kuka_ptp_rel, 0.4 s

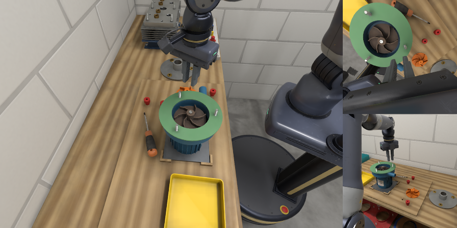R joints -42 31 68 0 80 136, 430 329 254, 1 0 -100, 100 -7 1, 18. Torso joints 518. Base. Camera 262 693 596, 33 -52 -78, -85 -53 0

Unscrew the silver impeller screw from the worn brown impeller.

PTP_REL {A1 -6.59, A2 2.42, A3 -0.37, A4 -0.12, A5 -1.96, A6 25.42}
